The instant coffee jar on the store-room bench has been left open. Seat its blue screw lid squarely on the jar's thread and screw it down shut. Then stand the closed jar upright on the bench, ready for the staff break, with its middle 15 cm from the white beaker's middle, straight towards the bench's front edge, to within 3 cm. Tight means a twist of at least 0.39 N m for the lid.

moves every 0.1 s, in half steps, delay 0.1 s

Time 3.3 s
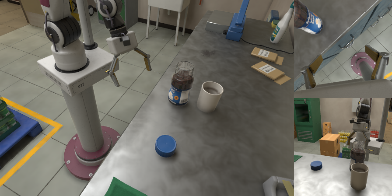C544 R493618402530592475418512443144

hold
R500498500502506498500
R500494502506514496500
R500486504513526491500
R500480506517536487500
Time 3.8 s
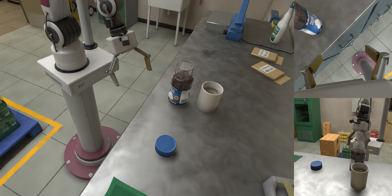C544 R493617403530592476416514448144

R500474506521546484500
R502470506525554482500
R501468508528558480500
R501468508530560480500
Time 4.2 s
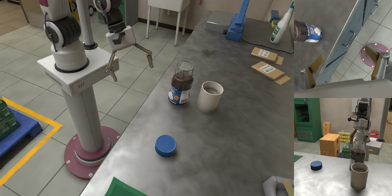C544 R493613404533592479407528476144

R501470508530560480500
R502468506530560480500
R501468508530560480500
R499468508528560480500
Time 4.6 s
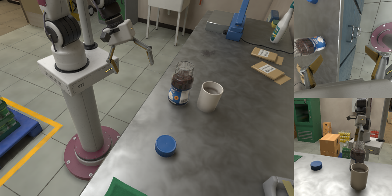C544 R493607405537591483410540517144

R499470508528560480500
R499468508528560480500
R502468506530560480500
R501468508530560480500
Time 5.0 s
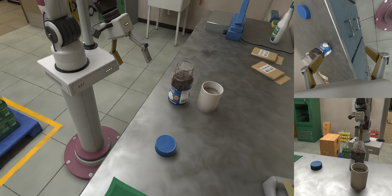C544 R493601406542589483429544555144

R502468506530560480500
R499468508528560480500
R500468506528560480500
R499468508528560480500
